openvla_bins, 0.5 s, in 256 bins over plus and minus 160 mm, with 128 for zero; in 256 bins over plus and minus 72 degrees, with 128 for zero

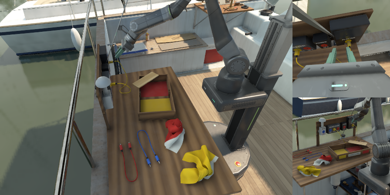R -181 -268 1124, -66 60 45, -9 -66 75, 32. Base. Camera 765, -5 -75 -66

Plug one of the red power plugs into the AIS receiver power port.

170 164 77 129 148 140 74 128 128 128
